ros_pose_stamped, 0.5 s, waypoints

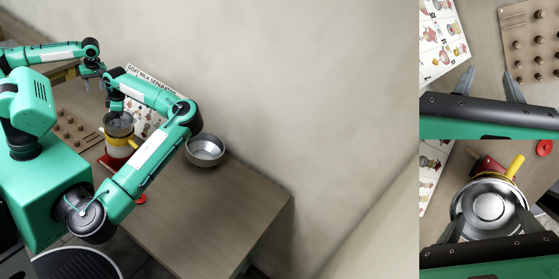R 476 130 245, 1 -2 -100, -70 -72 1, 89. L 570 411 214, 0 0 -100, -93 37 0, 50. Base. Camera -201 -720 1171, 63 38 -67, 62 -77 15
right_pose: {position: {x: 0.4758, y: 0.1296, z: 0.2451}, orientation: {x: 0.927, y: -0.375, z: 0.006, w: 0.006}}
right_gripper: {position: 0.0890}
left_pose: {position: {x: 0.5700, y: 0.4107, z: 0.2140}, orientation: {x: -0.559, y: 0.829, z: 0.000, w: 0.002}}
left_gripper: {position: 0.0501}
base: {forward: 0.0000, left: 0.0000, turn_left: 0.000}

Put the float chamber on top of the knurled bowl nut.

right_pose: {position: {x: 0.4755, y: 0.1278, z: 0.2327}, orientation: {x: 0.927, y: -0.375, z: 0.006, w: 0.006}}
right_gripper: {position: 0.0931}
left_pose: {position: {x: 0.5701, y: 0.4103, z: 0.2142}, orientation: {x: -0.556, y: 0.831, z: 0.002, w: 0.002}}
base: {forward: 0.0000, left: -0.0001, turn_left: 0.000}
